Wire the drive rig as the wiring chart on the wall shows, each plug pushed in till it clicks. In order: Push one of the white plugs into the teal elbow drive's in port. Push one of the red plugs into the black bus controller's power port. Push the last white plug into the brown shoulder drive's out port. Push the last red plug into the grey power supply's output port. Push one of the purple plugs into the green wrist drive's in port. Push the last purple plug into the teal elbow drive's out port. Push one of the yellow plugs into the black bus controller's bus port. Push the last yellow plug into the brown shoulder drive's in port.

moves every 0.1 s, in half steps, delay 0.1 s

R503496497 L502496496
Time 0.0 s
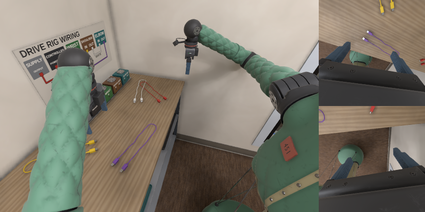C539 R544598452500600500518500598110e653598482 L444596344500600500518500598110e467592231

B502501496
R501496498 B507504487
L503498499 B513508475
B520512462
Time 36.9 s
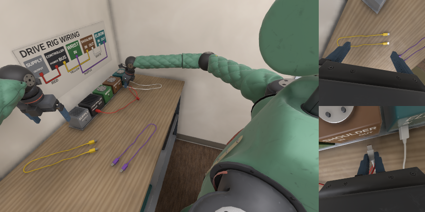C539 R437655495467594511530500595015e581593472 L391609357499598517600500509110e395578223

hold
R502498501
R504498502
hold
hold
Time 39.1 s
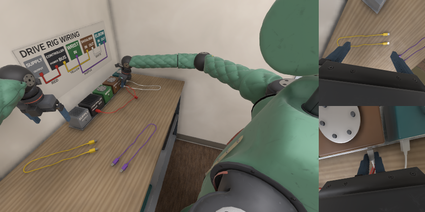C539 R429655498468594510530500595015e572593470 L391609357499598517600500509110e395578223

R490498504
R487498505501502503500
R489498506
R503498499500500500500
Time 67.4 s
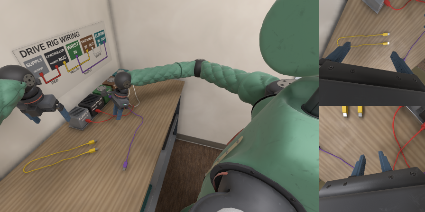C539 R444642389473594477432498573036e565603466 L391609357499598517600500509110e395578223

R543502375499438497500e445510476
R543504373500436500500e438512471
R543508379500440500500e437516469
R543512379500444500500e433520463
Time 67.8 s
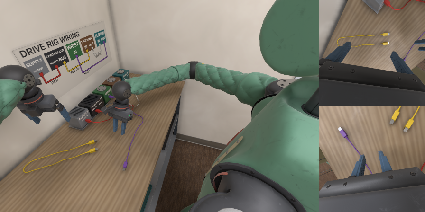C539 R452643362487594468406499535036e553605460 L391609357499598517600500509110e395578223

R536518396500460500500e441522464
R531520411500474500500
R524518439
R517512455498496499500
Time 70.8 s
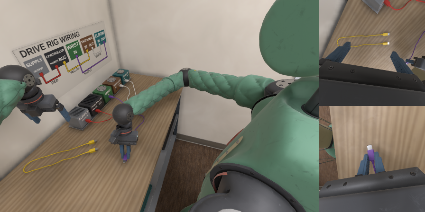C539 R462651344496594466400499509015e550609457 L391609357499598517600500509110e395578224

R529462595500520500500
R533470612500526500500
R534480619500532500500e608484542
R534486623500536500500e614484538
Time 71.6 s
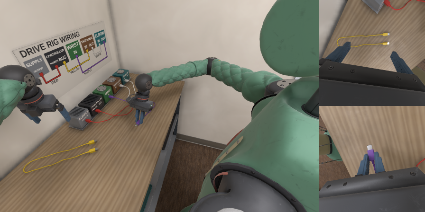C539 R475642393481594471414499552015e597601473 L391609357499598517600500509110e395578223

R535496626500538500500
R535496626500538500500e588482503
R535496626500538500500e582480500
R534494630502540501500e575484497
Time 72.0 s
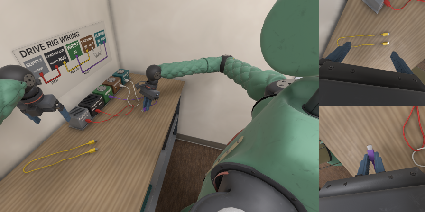C539 R483642420474594476432500574015e618597474 L391609357499598517600500509110e395578223

R529496632503540499500e562490496
R520496630500538500500e545492495
R510498628500538500500e528494497
R501500624500538500500e507496499
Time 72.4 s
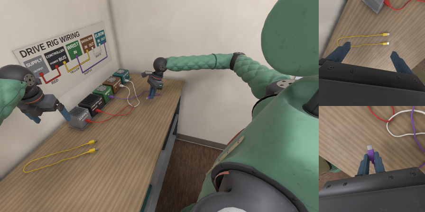C539 R488642448469594485456500590015e631594473 L391609357499598517600500509110e395578223

R490500620502536501500
R481500620502536501500
R469500617502536501500
R459500617500538500500
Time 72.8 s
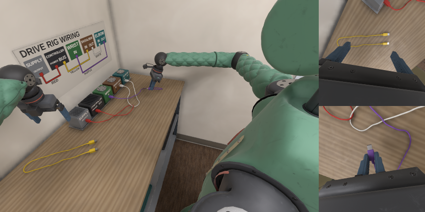C539 R485642475466594493482500598015e629594473 L391609357499598517600500509110e395578223

R447502614502538501500e423508508
R439506613503538499500e412504508
R431508610503538499500e400506505
R426510608502536501500e391510501
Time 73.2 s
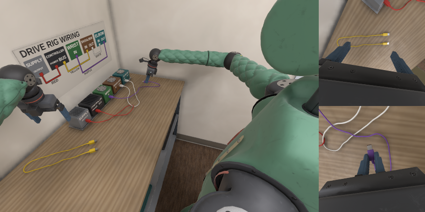C539 R473644500466594502510501600015e614595475 L391609357499598517600500509110e395578223

R425514599502528501500e384512496
R425520590502522501500e378516491
R427528569504514502500e382520487
R431532549e390518483
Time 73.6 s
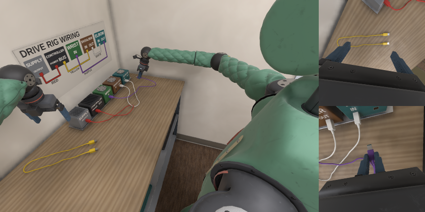C539 R457648521467594509529501596015e594597474 L391609357499598517600500509110e395578223

R444530528502502501500
R460522513
R480512502
hold
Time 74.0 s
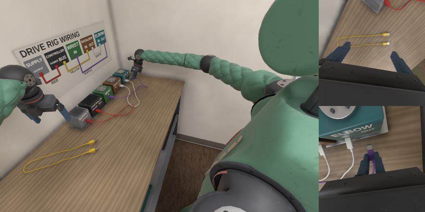C539 R447655527467594510531501595015e583598471 L391609357499598517600500509110e395578223

R501496498
hold
hold
hold
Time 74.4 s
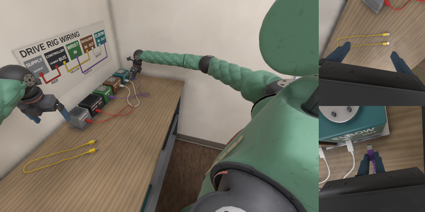C539 R446655527467594510531501595015e582598471 L391609357499598517600500509110e395578223

hold
R499498502
R498496506
R497496507
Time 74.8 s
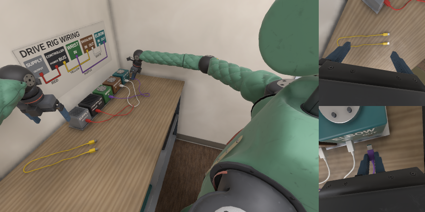C539 R446655527467594510531501595015e581598471 L391609357499598517600500509110e395578223

R494496508
R492498508
R493496506
R494496504
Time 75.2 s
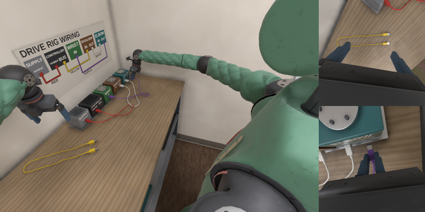C539 R444655529467594510531501595015e578598471 L391609357499598517600500509110e395578223

R496496505
R494496504
R492496503
R490496502
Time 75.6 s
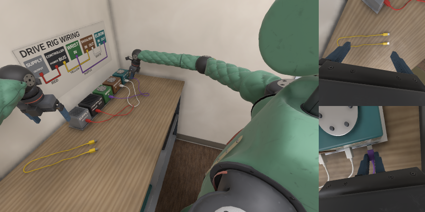C539 R442655530467594510531501595015e576598470 L391609357499598517600500509110e395578223

R492496503
R492496503
R492496503
R490496504
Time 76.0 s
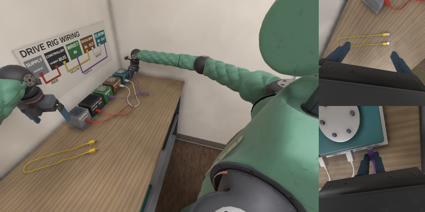C539 R441655531467594510530501595015e573598469 L391609357499598517600500509110e395578223

R490496504502500501500
R488496503
R485498504
R490498504
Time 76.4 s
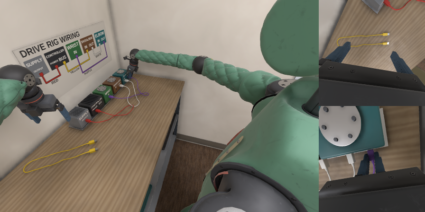C539 R439655532468594510530500595015e570598468 L391609357499598517600500509110e395578223

R503498499502500501500
hold
R503498499501500503500
hold
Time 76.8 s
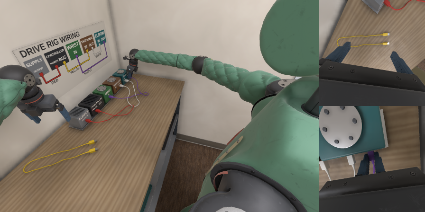C539 R439655532468594511530500595015e571598469 L391609357499598517600500509110e395578223

hold
hold
R500496500499500502521
R501494498
hold
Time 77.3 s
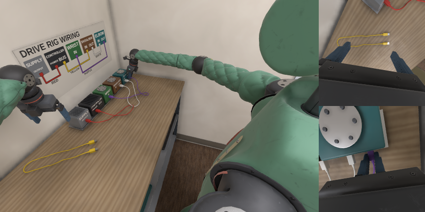C539 R439655532467594510531500595015e571598469 L391609357499598517600500509110e395578223

R503492499502500501500
R505492498
R507488499 L504500500500502500460
R510476496 L513516505502510501460
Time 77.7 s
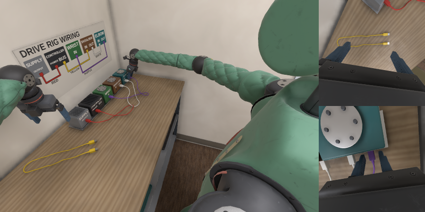C539 R439654532467594511531500595036e572598469 L391609357499598517600500509110e395578223

R520458493 L521538513504524500460
R542438483498500499500 L527556518506548501460
R567428470497500497500 L533562520509566499474
R593432455497500492500e575474519 L536564522510576498500e498538521
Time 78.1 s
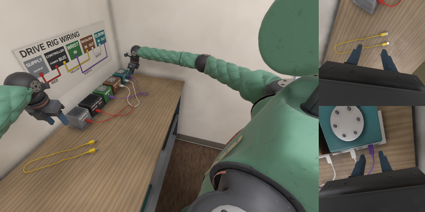C539 R445644529468594510531500595036e583594472 L395619360504598520598500482036e395584224

R609444444495500487500e584474516 L535564519510578496500e499538523
R617448441494500484500e584478512 L535566519511578494500e498542534
R617452439494500484500e583482509 L536570518508578492500e499548543
R609454444495500487500e575482504 L533568519508574492500e497542549
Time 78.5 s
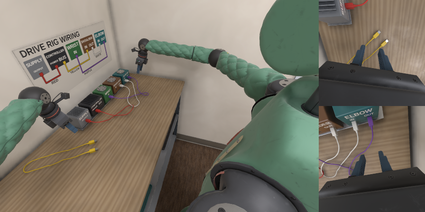C539 R468632517476597508531499595036e605588476 L402633365520596521573500431036e395591228

R595460451494500489500e560484502 L532564516506564492500
R573468462 L525554513504542495500
R549476473 L519540510503518499500
R524488484497498497500 L509518504500504500500
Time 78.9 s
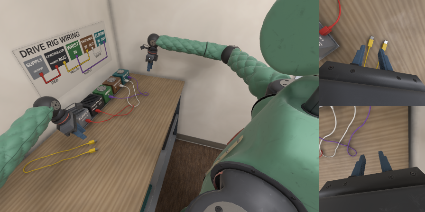C539 R486625509482598506531500595036e619585476 L408646368531594514541500409036e395597234

L503504499
hold
R499498497500500500500
L503500499
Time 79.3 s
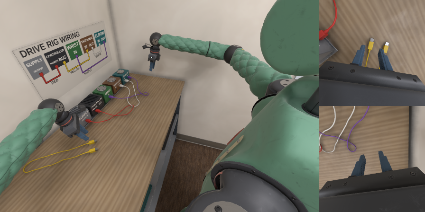C539 R488624508483598505531500595036e620584476 L409648369531594513540500408036e395598234

L503518499502502501500
L503538499500504500500
L503550499500504500500
L503552499
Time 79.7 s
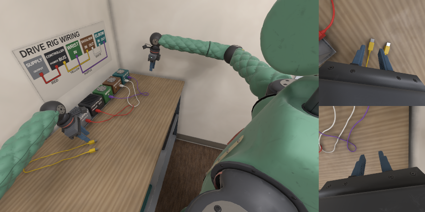C539 R488624508483598505531500595036e620584476 L409654369532594513539500408036e396601235

L501542498
L501528498
L499512497
hold
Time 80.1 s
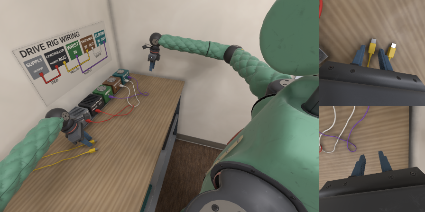C539 R487625508483598505531500595036e620584476 L409663369532594513538500408036e396604235

hold
L501498498500502500464
hold
L501498498500500500500
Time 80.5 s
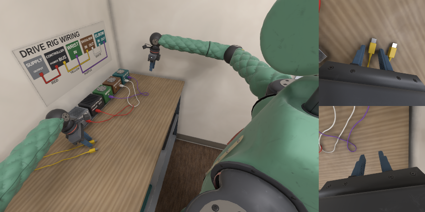C539 R488624508483598505531500595036e620584476 L409663369532594513537500407036e396604235

hold
hold
hold
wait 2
L504480502
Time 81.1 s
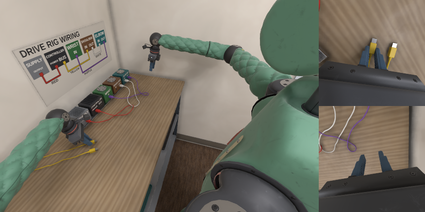C539 R487625508483598505531500595036e620584476 L409663369532594513538500407015e396604235

L507458509500498500500e494486524
L510434522500488500500e493480527
L514422532500474500500e493480532
L518428545500452500500e493480532
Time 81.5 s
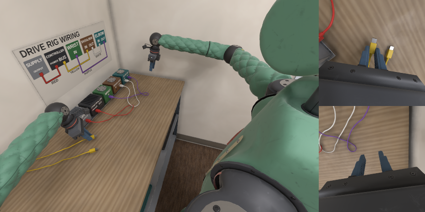C539 R487624508483598505531500595036e620584476 L411651374530594516547500411015e395600238

L522446551500434500500
L525462559502426501500
L527474564503424499500
L526484566501424498500
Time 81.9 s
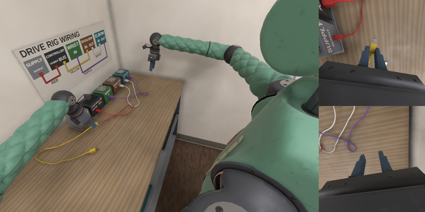C539 R488624508483598505531500595036e620585476 L416643386518594529585500447015e394597244

L525490565500424500500
L525494565502422501500e502504577
L525496565502422501500e504504582
L523498562500424500500e508508593
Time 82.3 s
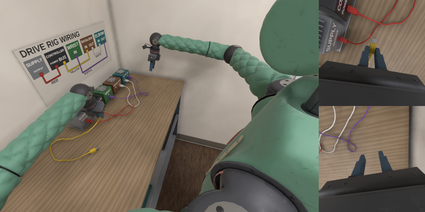C539 R488625508483598505531500595036e620584476 L421642401500594534600500500015e394597258

L523502564500422500500e513516601
L519504562500424500500e517516603
L517504562500424500500e522518605
L515506561502422501500e529520610
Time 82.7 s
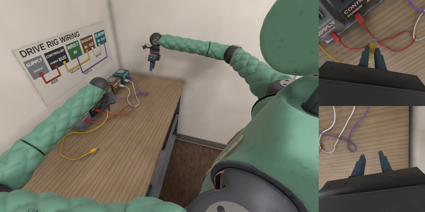C539 R488625508483598505531500595036e620585476 L425643415482594528584500554015e397600279

L512510559501424503500e534518610
L506518561500424500500e539518612
L495522559500430500500
L474530550502448501500
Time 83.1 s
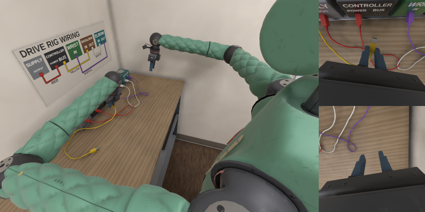C539 R488625508483598505531500595036e620584476 L426647428470594514544500590015e404603300

L460534537502470501500
L456530521500486500500
L466522509
L481510503
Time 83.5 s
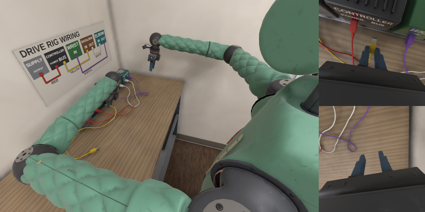C539 R487625508483598505530500595036e620584476 L418654435468594510530501595015e407606305

hold
hold
hold
hold
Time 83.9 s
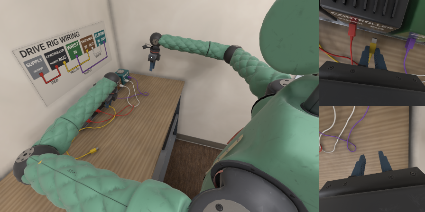C539 R488625508483598505531500595036e620584476 L417654435468594510530500595015e407606305

hold
L497498497
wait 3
L499496497
L494496498
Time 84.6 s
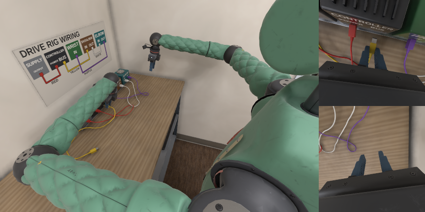C539 R488625508483598505531500595036e620584476 L417655435468594510530500595015e407606305

L492496499502500501500
L492498499
L491498501
L491496501
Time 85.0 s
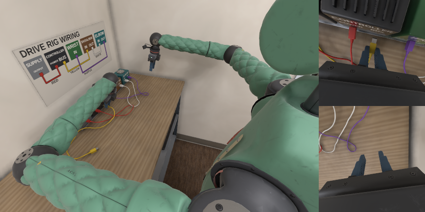C539 R488625508483598505531500595036e620584476 L415655435467594511531500595015e407606305

L491496501
L492496499
L491496501
L491496501
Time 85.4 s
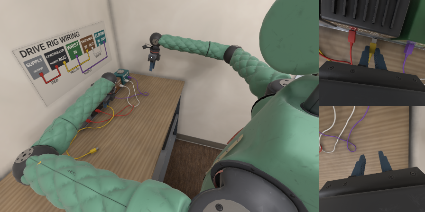C539 R488625508483598505531500595036e620584476 L413654436467594511530500595015e407606305

L491498501
L489498500
L489496500e505496513
L488496502
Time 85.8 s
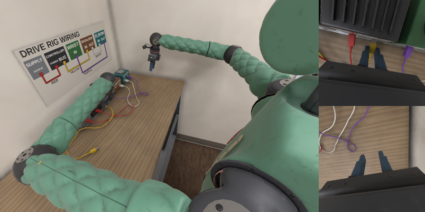C539 R488625508483598505531500595036e620584476 L411655436468594511531500595015e407606305

L487496501
L487496501
L484496502
L482496501
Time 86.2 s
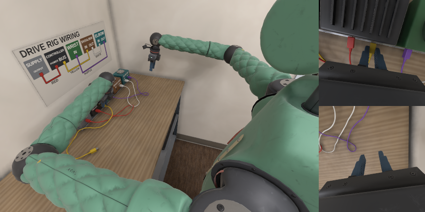C539 R488625508483598505531500595036e620584476 L409654437468594510531500595015e407605306

L485496500
hold
L499498497500500500500
L499498497501500503500
